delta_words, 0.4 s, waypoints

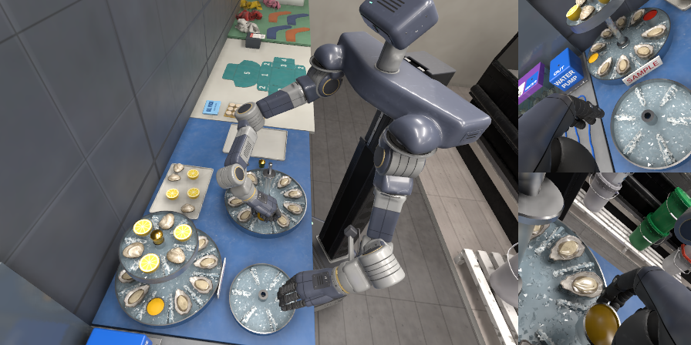R 70 823 561, 0 100 0, 99 0 -11, 41, tips 15 18 124, 24 74 125, 6 73 125, -10 43 56, -22 42 51. L 163 723 257, 0 100 0, 100 0 -1, 96, tips 15 12 123, 21 -106 124, 4 -106 125, -13 -107 122, -28 -104 102. Base. Camera 910, 5 73 68, 100 -6 0

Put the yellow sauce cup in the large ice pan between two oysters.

R right 3 down 35 away 2 tipaway 0 close 15t501515497i499493499m500492498r500500500l500500500 L right 0 B500500500
